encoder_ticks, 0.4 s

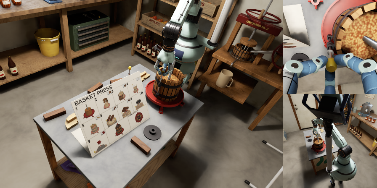R joints -19 47 63 0 67 -122, 597 207 1006, -3 1 -100, -77 63 3, 12, tips 0 -13 146, 15 8 146, -11 6 146. Torso joints 314. Base. Camera 1420 648 1634, -62 -42 -66, -66 74 15
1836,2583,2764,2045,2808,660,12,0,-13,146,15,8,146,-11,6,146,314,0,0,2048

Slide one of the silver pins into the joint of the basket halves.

1837,2603,2776,2045,2776,659,0,0,-1,140,0,0,137,4,0,138,314,0,0,2048
